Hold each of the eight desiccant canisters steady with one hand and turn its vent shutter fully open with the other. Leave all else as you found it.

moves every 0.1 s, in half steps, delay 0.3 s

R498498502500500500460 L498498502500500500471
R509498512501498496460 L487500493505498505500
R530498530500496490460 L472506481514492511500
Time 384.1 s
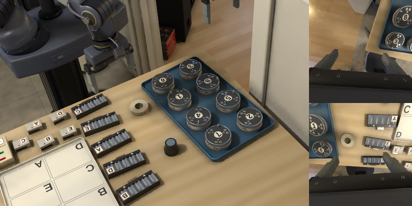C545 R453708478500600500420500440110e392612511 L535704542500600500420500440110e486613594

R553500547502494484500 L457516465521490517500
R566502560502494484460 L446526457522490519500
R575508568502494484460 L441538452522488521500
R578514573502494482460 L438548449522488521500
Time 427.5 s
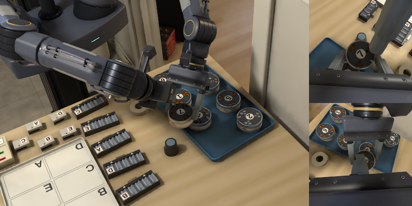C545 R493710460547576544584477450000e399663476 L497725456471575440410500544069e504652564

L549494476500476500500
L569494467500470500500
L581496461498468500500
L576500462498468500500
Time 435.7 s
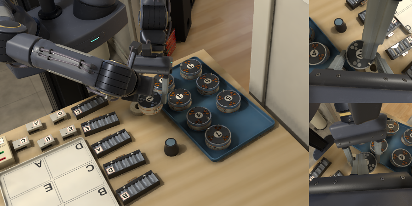C545 R474711474519574565594504467000e394662473 L476725471486581443403501524069e489628566

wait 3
L500498502
hold
hold
R504524526502500500500 L500498502
R510548547
R506538538
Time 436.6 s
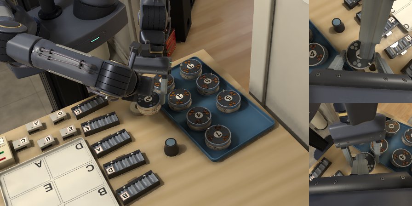C545 R474711474519574565594504467000e394662473 L475725471486581443403500525069e490628566

R500516516500498500500
R489504502
R481500494500496500500
R477498484500496500500
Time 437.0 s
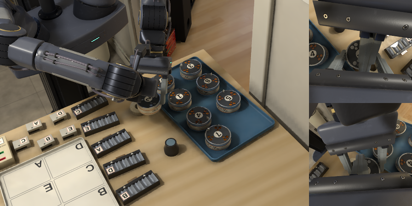C545 R475718481519573566594505467000e393664472 L475725472486581443403500525069e490628566

R479498477500494500500
R485498474500494500500
R493498476500494500500
R496500483
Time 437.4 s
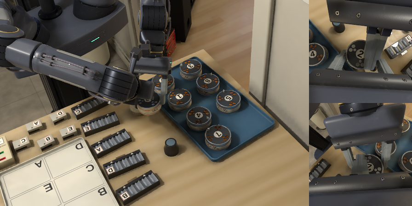C545 R472719478517573567595505470000e391664471 L475725471486581443403501524069e490628566

R497500493
R498496502
R498490502
R492466482
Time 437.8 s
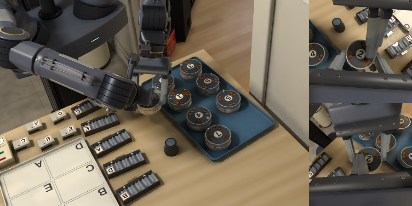C545 R471719473514572568596506474000e394666472 L475725471486581443403501524069e490628566

R488448462
R492462473
R495486493
hold
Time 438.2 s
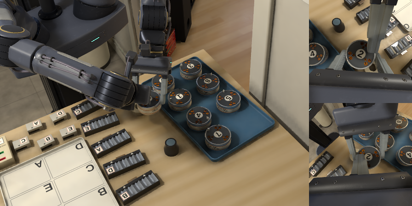C545 R470714470514573567596505474000e394665473 L475725472486581443403500525069e490628566

hold
L519498498500488500500
L543498493500474500500
L560496489500468500500
L569494485500464500500
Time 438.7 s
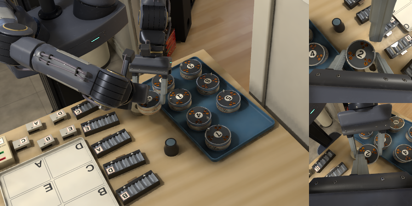C545 R469711468514573567596505474000e396665474 L475725472486581443403500525069e490628566

L575496485500464498500
L573496486500466498500
L573496488498466500500
L574496488498464500500
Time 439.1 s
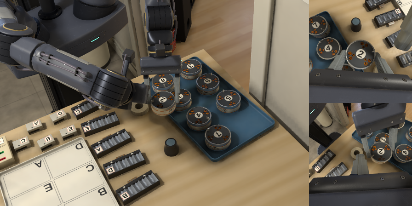C545 R469711468514573567596505474000e396665474 L488724469499581442400500502069e485626563

L575496486500464500500
L575496486500464498500
L574498488500466498500
L573498488500466500500
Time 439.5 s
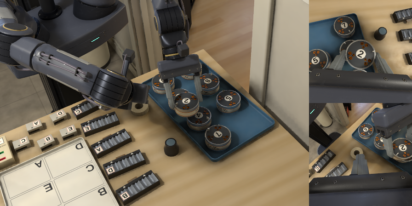C545 R469711468514573567596505474000e396665474 L504724466514581443403500476069e481626558

L572500490498464500500
L572500490498466498500
L572500490500466498500
L572500490500464500500
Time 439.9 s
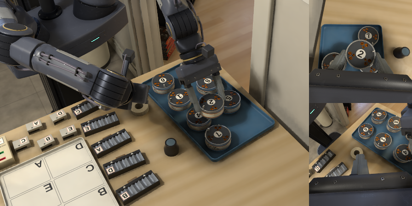C545 R469711468514573567596505474000e396665474 L521724463528582450413500451069e477631551

L563500492498464500500
L552502496498468500500
L531510497500476498500
L514522501500482498500
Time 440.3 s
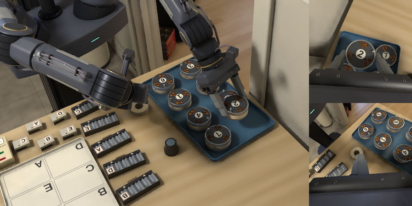C545 R469711468514573567596505474000e396665474 L537725460541581459429500430069e476640543

L502542502
L500556502
L499546504500500500500
L500520502500500500512
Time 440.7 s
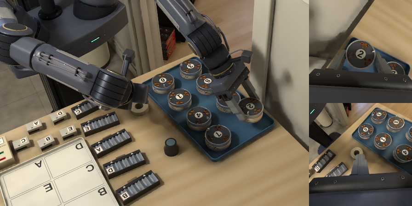C545 R469711468514573567596505474000e396665474 L545728459549581468444500417069e474649537

hold
hold
hold
hold
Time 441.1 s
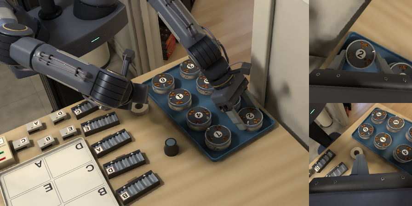C545 R469711468514573567596505474000e396665474 L545737459549581468445500416069e475654535

hold
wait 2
R486466507498500500540 L500462502
R470434514498500500540 L499428504
R456414521500500500540 L496412518
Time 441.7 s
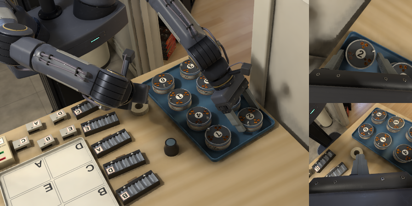C545 R469711468514573567596505474000e396665474 L545737459549581468445500417081e475655535

R451414524502500500540 L495422532
R449418523500500500540 L496420546
R448428523500500500540 L495422556
R456442521500500500539 L494440552
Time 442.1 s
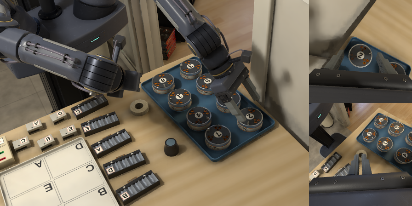C545 R464699470514573567596505474013e388655472 L545725461549581468445500417081e474646538

R465456517 L496460542
R481478510 L499482524
R493492505
hold
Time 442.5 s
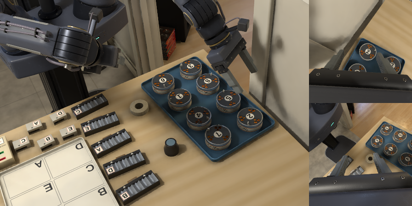C545 R453684474515573566596505473071e375643473 L544709471549581468445500417081e471630548

L500498502
hold
hold
hold
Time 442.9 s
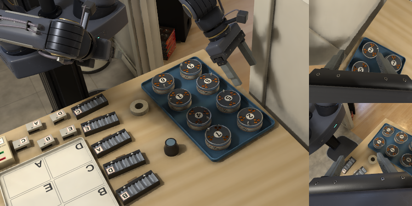C545 R451681476515573567596505473081e373641473 L544707474549581468445500417081e471628550

hold
hold
hold
hold
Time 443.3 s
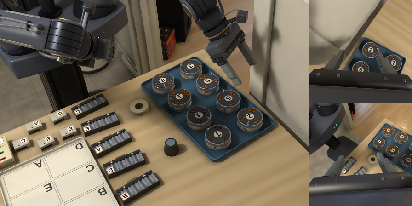C545 R451681476514573567596505473081e373641473 L544707474549581468445501417081e471627550

hold
hold
hold
hold
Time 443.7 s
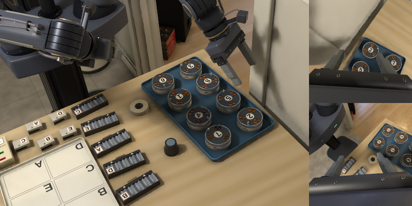C545 R451681476514573567596505473081e373641473 L544707474549581468445500417081e471627550

done
